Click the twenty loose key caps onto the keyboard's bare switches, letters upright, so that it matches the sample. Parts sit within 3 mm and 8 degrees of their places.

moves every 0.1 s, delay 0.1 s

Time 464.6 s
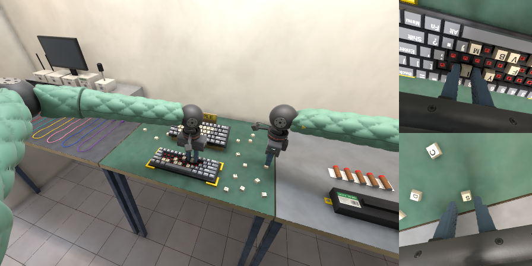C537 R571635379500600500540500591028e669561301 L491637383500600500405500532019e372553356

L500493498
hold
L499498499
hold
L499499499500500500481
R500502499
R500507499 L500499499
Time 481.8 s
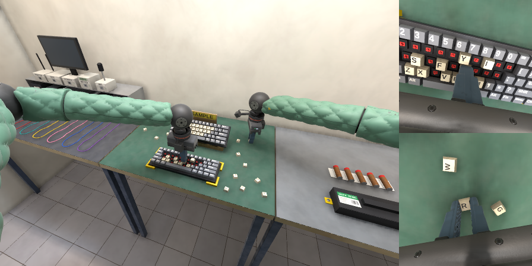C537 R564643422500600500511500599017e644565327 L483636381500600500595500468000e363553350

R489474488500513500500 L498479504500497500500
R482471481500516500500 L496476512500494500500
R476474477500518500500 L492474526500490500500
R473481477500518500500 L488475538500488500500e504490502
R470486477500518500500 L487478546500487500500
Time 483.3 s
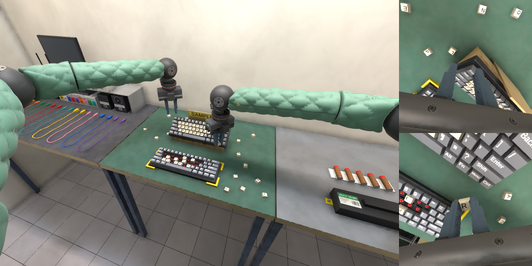C537 R517624394500600500588500547017e631557336 L463613444500600500595500531028e371545354

R462499489500518500500 L487502549501487500500e535508519
R461500490500519500500 L486507550501486500500e538510519
R462501492500518501500 L486512548501486501500
R461502493500518501500 L487519545501487501500
R462505495500518500500 L489528539501487500500
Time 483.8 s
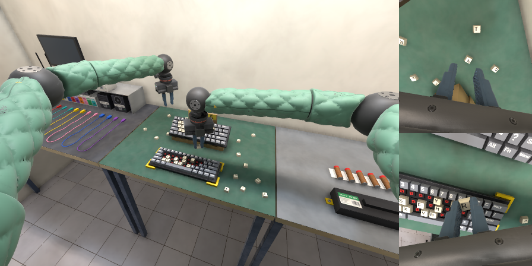C537 R496625389500600500599500514017e616557344 L455617471500600499584500554028e386547362

R461506497501518500500 L492532528501486500500
R463508498501518500500 L496533516501487501500e534525511
R469512499500518500500 L499525507501490501500e528519509
R476514499500517500500 L500515502501493501500
R487512499501513501500 L501506499
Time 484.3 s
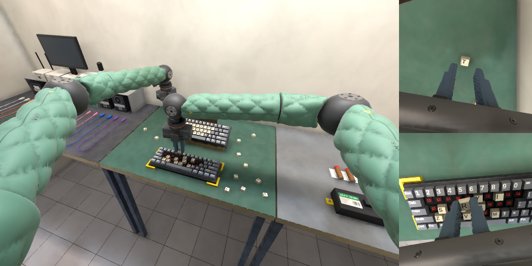C537 R477631388501600500598499480017e598561350 L451633482500600499570500572028e399557367

R495509500501509501500
R500504500500504500500
hold
hold
hold
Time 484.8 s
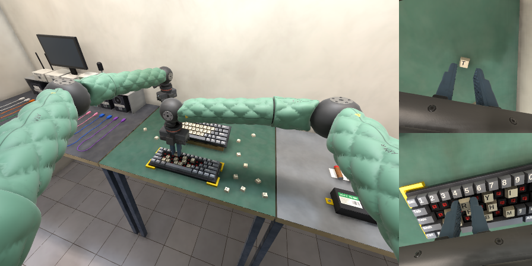C537 R474634388500600500595500469017e594564351 L451634483500600500569500573028e400558367

R500500498500501500500
R500501497
R500503497
R501504498
R501504499
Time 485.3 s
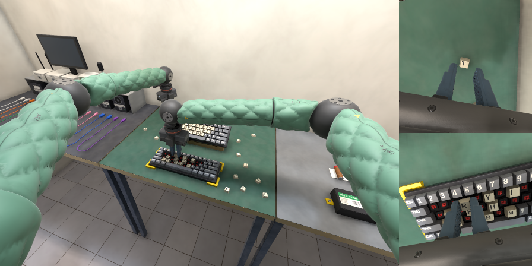C537 R474636387500600500595500468017e594565351 L452634483500600500569500573028e400558367

R501502499500500500510
R500500499500500500503
R500498499
R500494499
R501491499
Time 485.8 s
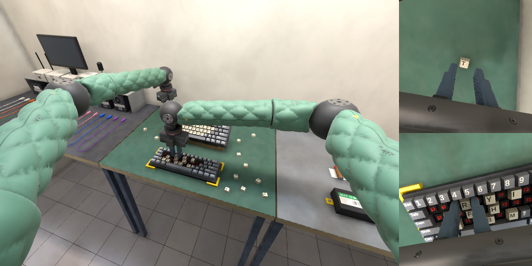C537 R474637388500600500595500468020e594566351 L452635482500600500569500573028e400558367

R501493499
R501496499
hold
hold
R501499499500500500481 L501502498
L500507497
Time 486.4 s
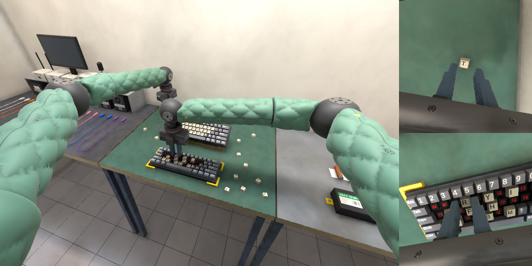C537 R474635388500600500595500468020e594564351 L452635483500600500569500573028e400558367

L500510497
L500511498
R500500499 L501511498
R501502499 L501510498
R501504498 L501506498
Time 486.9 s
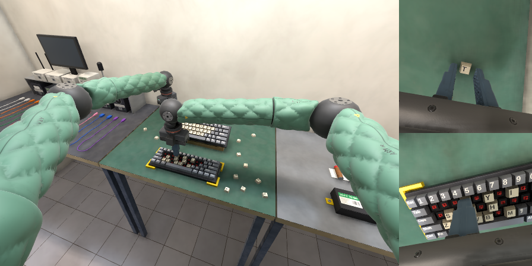C537 R474635388500600500595500468000e594565351 L451641482500600500569500573028e400561367

R501506498 L500503499
hold
R501506498500500500500
hold
L501498499500500500472
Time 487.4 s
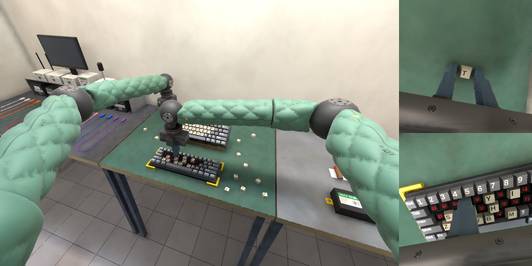C537 R474636388500600500595500468000e594565351 L451643482500600500569500573028e401563368

hold
hold
hold
hold
hold
R501497498 L500488497500503500500
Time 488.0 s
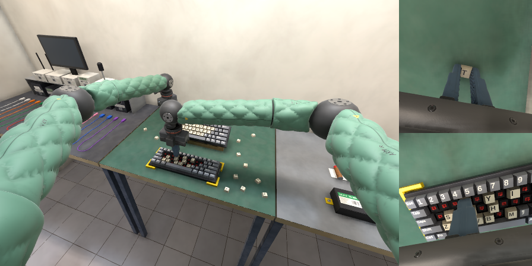C537 R474636388500600500595500468000e594565351 L451643483500600500569500573016e401563368

R502488499500500500528 L500477493500506500500e503494501
R507480501500499500500 L498466483500510500500e489485496
R514475503500497500500 L497461471500512500500e477484492
R526474510500494500500e504496500 L497465461500513500500e470487488
R538474516500492501500e526489493 L499474455500514500500e470492488
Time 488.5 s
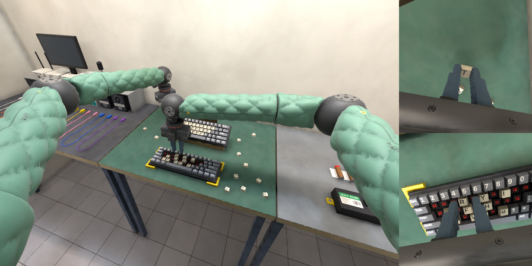C537 R477629388500600500595500470028e597561350 L450631475500600500578500563016e391555363

R546479520500492501500e531488491 L502484452499514500500e471497486
R548480521500493500500e528491491 L504487451499514500500e474496486
R546484520500492500500 L505493450499514500500e477498487
R548484522500492500500 L506495449499514500500
R547486521500492500500 L509496449499514500500
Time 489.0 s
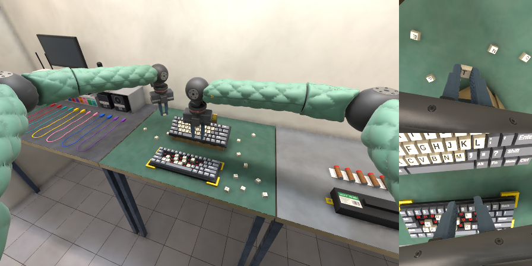C537 R500618400500600500599500484028e614555345 L451623450499600501592500540016e370549353

R547490520500492500500 L511499449499514500500
R548491521500492500500 L514501451499513500500e490502493
R549493522501492500500 L516503451499513500500e493501495
R548495520501493500500 L518503452499514500500e494504496
R549497521500493499500 L519504453499514500500e498506499
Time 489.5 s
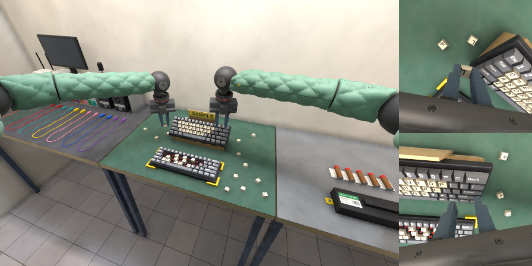C537 R526613413499600500600501500028e628553338 L458623424499600501599501515016e359548346

R547500521500492499500 L521506454499514500500e502506502
R549503522500492500500 L522508454499514500500e503507503
R548507521500492500500 L524509456500513499500e506507505
R546513520500492500500 L526510459500513499500e510507508
R544520519501492500500 L525512463500514500500
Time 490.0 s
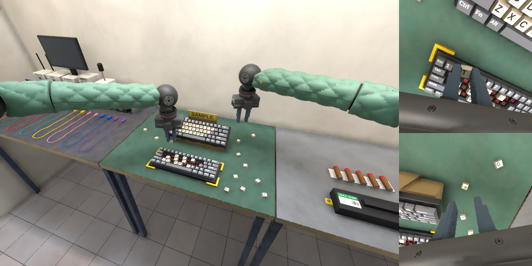C537 R551615425500600499599500515028e638554332 L469628400500600500599500489016e357550345

R539527516501492500500 L521513471499513500500
R528532512501492500500 L515512481499510500500
R517531507500493500500 L508509491500506500500
R508524503500495499500 L503504496500503500500
R503516500501496499500
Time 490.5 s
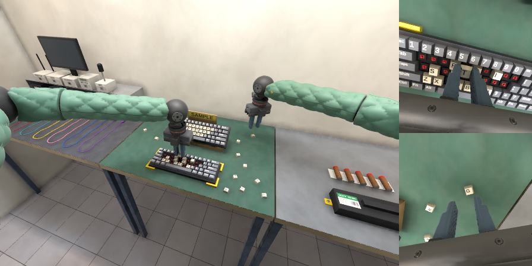C537 R569631433499600500596501529028e641562329 L478635387500600500595500469016e361554348

R501505499
R501501498
hold
hold
hold
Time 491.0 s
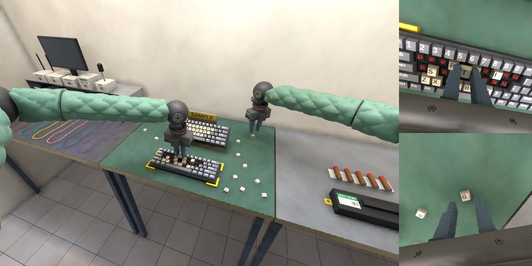C537 R570636434500600500595500533028e641564329 L478635387500600500595500468016e361554348

hold
L500500499
L500502498
L500502498
L500501499500500500510
L500500499500500500503
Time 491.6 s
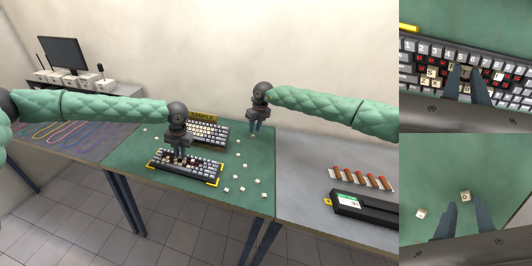C537 R570636434500600500595500532028e641564329 L478637387500600500595500468016e361554348

L500499499
L500497499
L501495499
hold
L501497499
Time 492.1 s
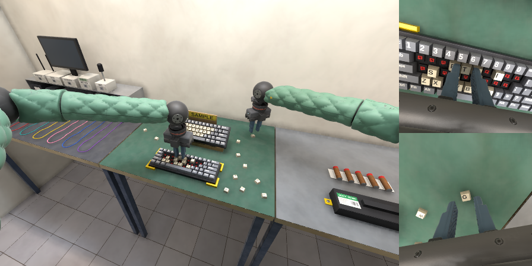C537 R570636434500600500595500532028e641564329 L478636387500600500595500468019e361554348

hold
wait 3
R500502499 L500499499501500500481
R501507499
R501511498
R501512498
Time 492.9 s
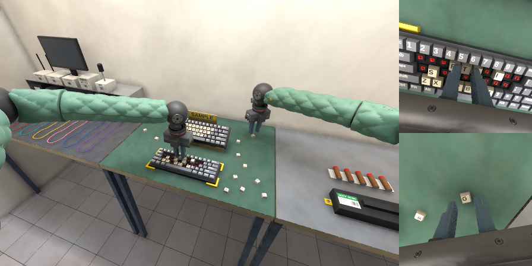C537 R570638434500600500595500532028e641565329 L478636387500600500595500468007e361554348

R501512499 L501500499
R501510499 L501501499
R500506499 L501504499
R500503499 L501506499
L500507498
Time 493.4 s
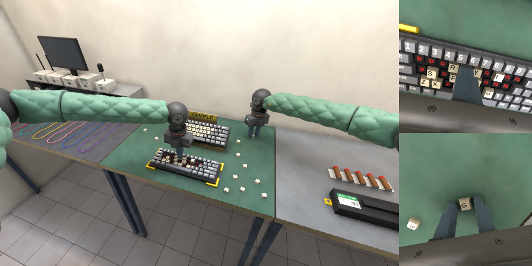C537 R570644434500600500595500532028e640568329 L478637387500600501595500468000e361555348

hold
R500499500500500500472
hold
R500499499
hold
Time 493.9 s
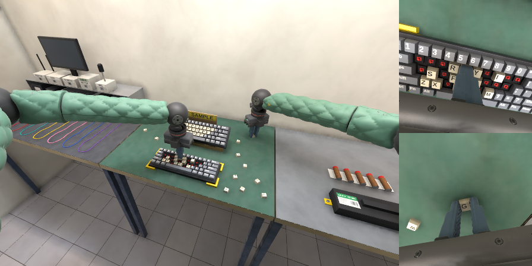C537 R570644434500600500595500532017e640569330 L478637387500600501595500468000e361555348

hold
hold
R499489497500502500500 L501497498e505498503
R497477494500504501500 L499489499499500500528
R490466485500506501500 L492484503500498500500
R482460475500507500500 L483485508500496500500
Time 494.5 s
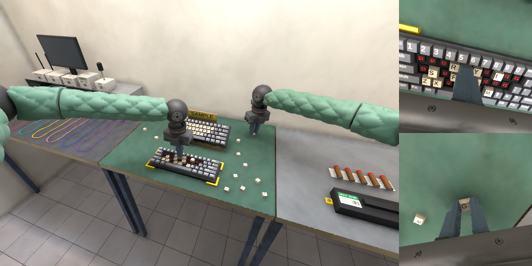C537 R569637432499600500596500528017e641566328 L477633387500600500595500469000e361552347

R474467468500507500500 L472490516500494500500
R468476466499508500500e497489503 L464493526500492500500
R464485467499508500500e493493506 L463495533500491500500e489499491
R462490467499507500500 L466496536500491500500
R460493467500508500500 L471496540501491500500
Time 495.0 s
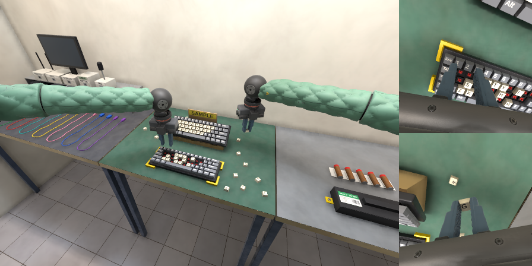C537 R553623415500600500599500514017e644558327 L461629401500600500598500482028e352551341

R459496468500508500500 L475500541500491501500
R456496469500508501500 L480498545500491501500e514502512
R456499471499508501500 L486498546501492500500e519500516
R454501472499508500500 L493499549501491500500
R454502474500507500500 L498500550501491501500
